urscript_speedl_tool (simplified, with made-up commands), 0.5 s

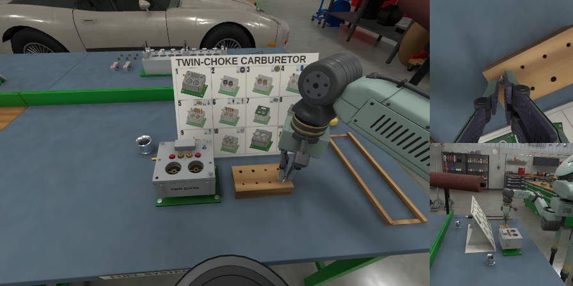R 182 382 282, 0 100 0, -92 0 39, 8. Base. Head 13 45. Camera 1316, 0 70 71, 100 0 0

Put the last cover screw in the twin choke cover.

speedl(in_tool([0.034, 0.043, -0.063, 0.00, 0.00, -0.92]), a=5)
rq_move(243)
set_base([0.000, 0.000, 0.000])
set_head([0.00, 0.00])
